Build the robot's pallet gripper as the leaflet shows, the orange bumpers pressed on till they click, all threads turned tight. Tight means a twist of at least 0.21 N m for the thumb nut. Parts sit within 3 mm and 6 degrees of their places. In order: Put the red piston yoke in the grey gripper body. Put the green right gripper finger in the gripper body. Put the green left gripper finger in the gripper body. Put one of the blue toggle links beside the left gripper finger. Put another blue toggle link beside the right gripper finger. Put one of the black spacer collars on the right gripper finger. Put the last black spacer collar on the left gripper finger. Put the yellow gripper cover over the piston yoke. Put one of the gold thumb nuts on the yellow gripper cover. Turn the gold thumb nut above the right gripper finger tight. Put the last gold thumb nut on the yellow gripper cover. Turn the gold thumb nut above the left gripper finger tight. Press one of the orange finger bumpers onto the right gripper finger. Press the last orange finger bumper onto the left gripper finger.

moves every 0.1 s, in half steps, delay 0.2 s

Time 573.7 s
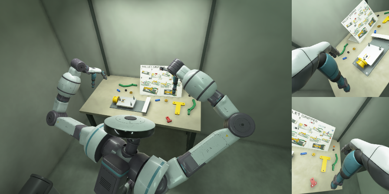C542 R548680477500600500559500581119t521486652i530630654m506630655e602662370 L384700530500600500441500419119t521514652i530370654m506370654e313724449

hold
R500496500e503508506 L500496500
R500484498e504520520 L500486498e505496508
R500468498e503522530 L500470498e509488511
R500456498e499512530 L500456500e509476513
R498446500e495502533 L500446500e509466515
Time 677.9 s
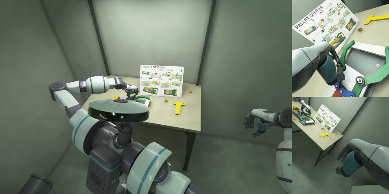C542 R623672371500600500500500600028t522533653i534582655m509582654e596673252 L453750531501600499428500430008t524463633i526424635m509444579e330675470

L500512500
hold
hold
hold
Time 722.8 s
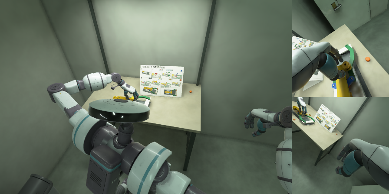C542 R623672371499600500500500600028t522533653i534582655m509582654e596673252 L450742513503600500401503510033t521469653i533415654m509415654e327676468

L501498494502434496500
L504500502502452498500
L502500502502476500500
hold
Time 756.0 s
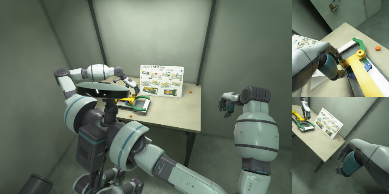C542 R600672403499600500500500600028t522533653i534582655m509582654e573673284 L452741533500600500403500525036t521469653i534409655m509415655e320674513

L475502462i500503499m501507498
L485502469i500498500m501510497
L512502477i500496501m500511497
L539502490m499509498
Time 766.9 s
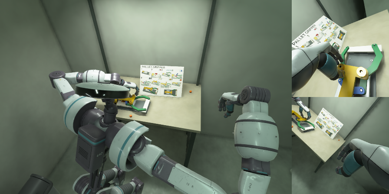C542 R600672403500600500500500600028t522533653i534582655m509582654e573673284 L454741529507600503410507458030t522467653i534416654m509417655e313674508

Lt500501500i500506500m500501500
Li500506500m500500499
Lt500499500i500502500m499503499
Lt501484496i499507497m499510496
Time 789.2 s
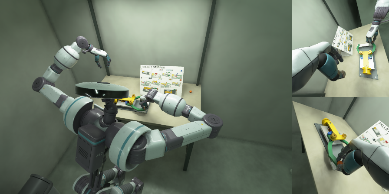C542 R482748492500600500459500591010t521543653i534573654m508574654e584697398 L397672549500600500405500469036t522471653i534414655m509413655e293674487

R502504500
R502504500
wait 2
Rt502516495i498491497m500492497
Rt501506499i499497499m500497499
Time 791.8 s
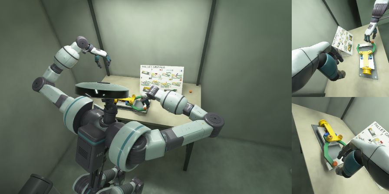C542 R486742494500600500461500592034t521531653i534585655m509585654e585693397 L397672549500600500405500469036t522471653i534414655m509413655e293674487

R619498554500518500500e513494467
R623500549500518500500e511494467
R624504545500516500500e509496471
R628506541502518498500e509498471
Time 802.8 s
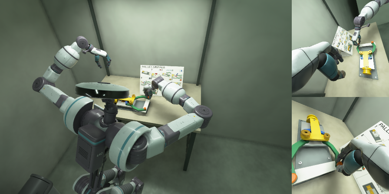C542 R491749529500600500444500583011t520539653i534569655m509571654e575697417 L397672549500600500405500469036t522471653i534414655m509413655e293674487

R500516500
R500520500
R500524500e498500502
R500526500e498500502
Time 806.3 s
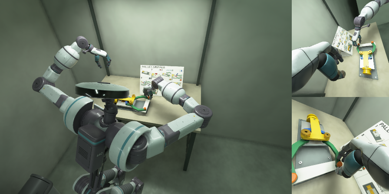C542 R491749528500600500444500583032t521531653i534584654m509583654e574697417 L397672549500600500405500469036t522471653i534414655m509413655e293674487

Ri500499500
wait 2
R500482500
R500464498
R503444488e511468491
R506438471e518462480
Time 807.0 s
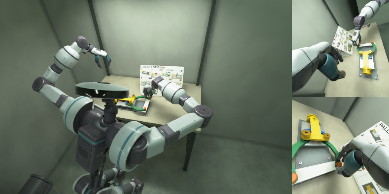C542 R491747528500600500444500583028t521534653i534582654m509582654e574696417 L397672549500600500405500469036t522471653i534414655m509413655e293674487

R512428449e527456465
R516424428
R519420416
R520420408
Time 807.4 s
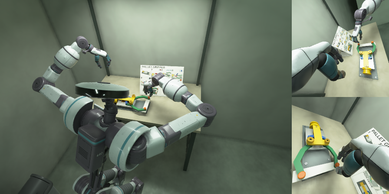C542 R492734521500600501444500583028t521534653i534582654m509582654e578689413 L397672549500600500405500469036t522471653i534414655m509413655e293674487

R520422406
R520428408e532460427
R519436418e526462433
R516446428e521466440
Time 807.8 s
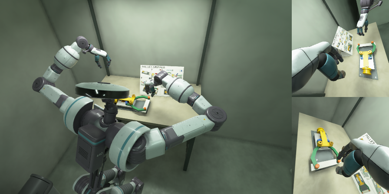C542 R496718503500600501444499583028t521534653i534582654m509582654e585682399 L397672549500600500405500469036t522471653i534414655m509413655e293674487

R511458445e516478452
R508468457
R506484475
hold
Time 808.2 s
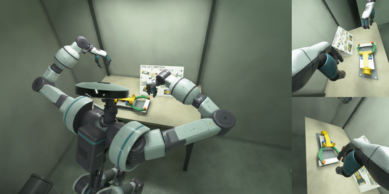C542 R499708490500600501444499583028t521534653i534582654m509582654e590675387 L397672549500600500405500469036t522471653i534414655m509413655e293674487

hold
hold
hold
hold
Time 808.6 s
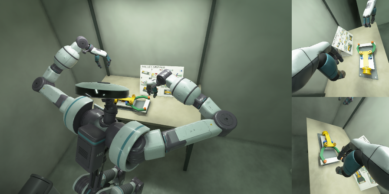C542 R499707488500600500444500583028t521534653i534582654m509582654e590675384 L397672549500600500405500469036t522471653i534414655m509413655e293674487

hold
hold
hold
hold
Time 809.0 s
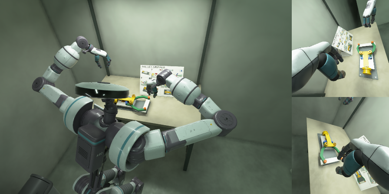C542 R499706488500600500444500583028t521534653i534582654m509582654e590675384 L397672549500600500405500469036t522471653i534414655m509413655e293674487

hold
hold
hold
hold
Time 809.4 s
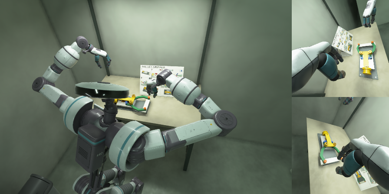C542 R499707488500600500444500583028t521534653i534582654m509582654e590675385 L397672549500600500405500469036t522471653i534414655m509413655e293674487

done
